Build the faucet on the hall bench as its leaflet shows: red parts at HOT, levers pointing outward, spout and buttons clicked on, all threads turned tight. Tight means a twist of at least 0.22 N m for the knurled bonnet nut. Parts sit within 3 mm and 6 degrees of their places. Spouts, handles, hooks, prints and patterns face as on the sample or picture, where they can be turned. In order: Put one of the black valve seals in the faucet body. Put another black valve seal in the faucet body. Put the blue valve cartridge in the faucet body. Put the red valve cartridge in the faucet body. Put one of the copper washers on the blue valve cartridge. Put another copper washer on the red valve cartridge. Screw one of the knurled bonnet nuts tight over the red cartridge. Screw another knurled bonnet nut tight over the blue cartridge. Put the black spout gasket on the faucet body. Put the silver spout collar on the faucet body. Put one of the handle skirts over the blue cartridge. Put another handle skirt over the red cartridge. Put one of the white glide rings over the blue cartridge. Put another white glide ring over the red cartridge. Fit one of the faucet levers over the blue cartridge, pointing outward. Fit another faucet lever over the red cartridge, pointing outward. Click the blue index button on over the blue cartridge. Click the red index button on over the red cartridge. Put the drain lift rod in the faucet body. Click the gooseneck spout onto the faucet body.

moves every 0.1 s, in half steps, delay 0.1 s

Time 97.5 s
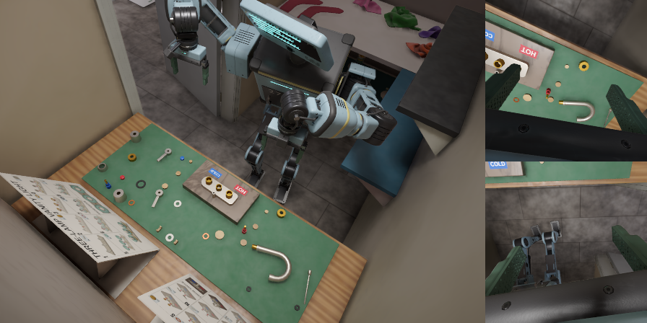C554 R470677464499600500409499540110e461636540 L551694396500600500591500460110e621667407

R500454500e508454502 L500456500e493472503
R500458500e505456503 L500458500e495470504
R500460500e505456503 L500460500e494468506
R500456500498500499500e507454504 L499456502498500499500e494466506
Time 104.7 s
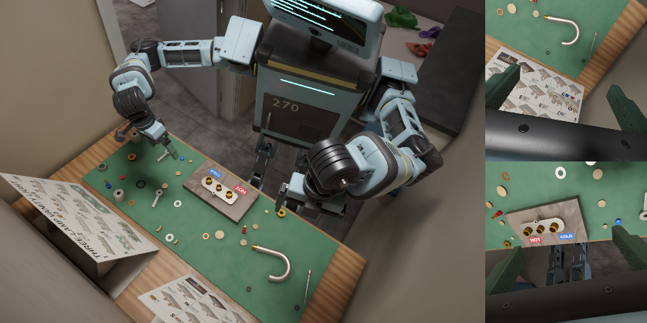C554 R456703397531595496426527561110e431666476 L552659322500600500594500467110e615636350

R538528441504496509500e503508429
R537526443504496509500e505504430
R533518445503498511500e508496434
R529516452502498513500e510492438
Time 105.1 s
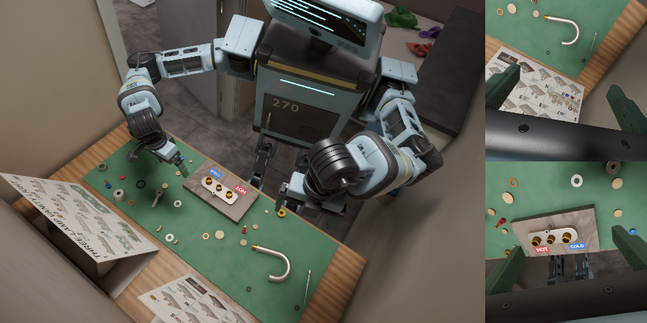C554 R465710383524597500422519560110e432668457 L552659322500600500594500467110e615637350

R525510455499496516500e511486444
R523510458499496516500e512484446
R520506463501496514500e511482451
R517504468501498514500e512482458
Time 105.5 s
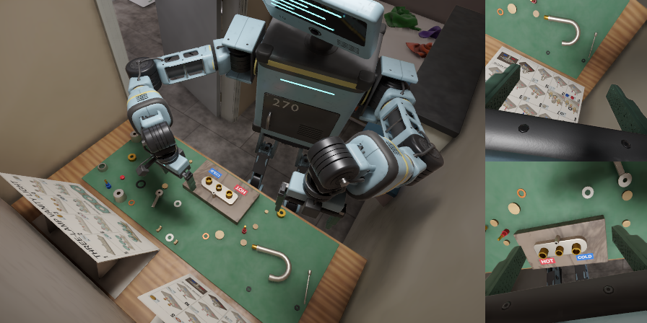C554 R469712375514599501419511558110e434666448 L552659322500600500594500467110e615636350

R512502472499498513500e510482464
R510500476497498512500e511482471
R507502481498498511500e508486475
R505498484499498509500e508486479
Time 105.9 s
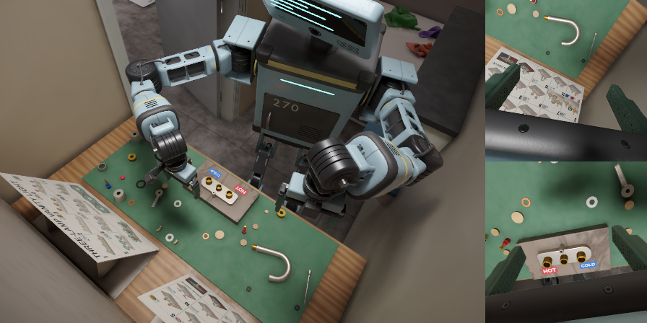C554 R472712369504600500418504556110e437662440 L552659322500600500594500467110e615637350

R504502490500500507500e505492484
R502496492e504492490
hold
hold
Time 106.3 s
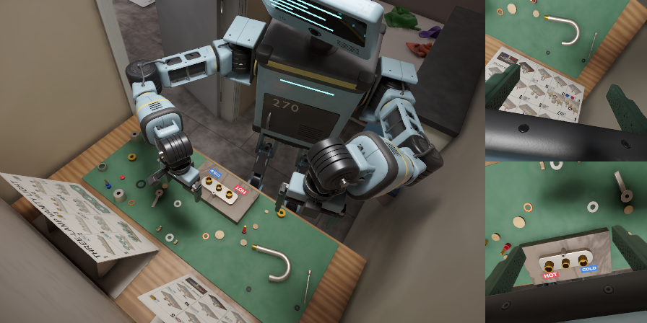C554 R473712367500600500417500556110e438660436 L552659322500600500594500467110e615636350

hold
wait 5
R507508493500500500460
R515518483500498500460
R528534466502498501460
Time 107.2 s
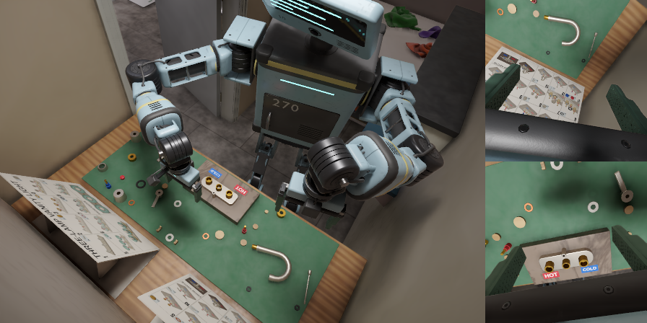C554 R473712367500600500417500556105e438660436 L552659322500600500594500467110e615636350

R538548453502498501460
R546556444
R544558443
R539554451
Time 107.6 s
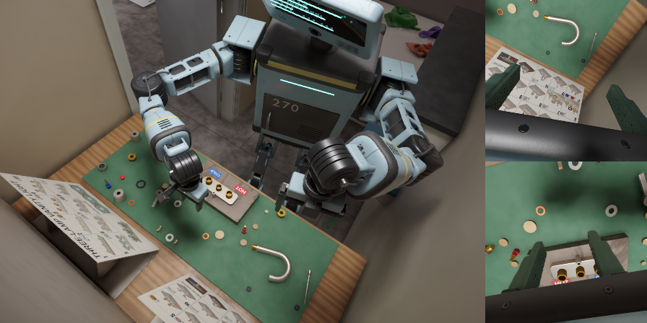C554 R482723356500600501417499555050e447666422 L552659322500600500594500467110e615636350

R529546464497498501500
R517534480
R507524493
R501514498500500500500
